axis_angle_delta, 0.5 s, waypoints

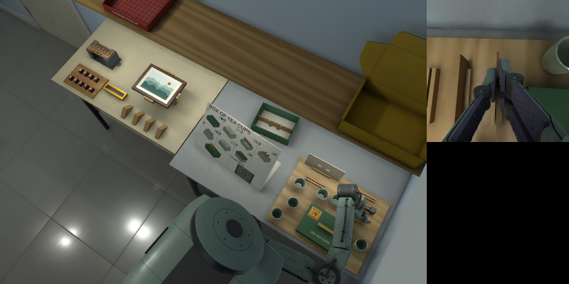R 641 -358 88, 9 -55 -83, -99 -15 -1, 2. Base. Camera 39 -130 1763, 25 30 -92, 65 -76 -7

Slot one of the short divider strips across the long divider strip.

position: 0.7 11.2 8.4; rotation: 0.10 0.05 0.99 20.6; gripper: 0.0
base: 0.0 0.0 0.0
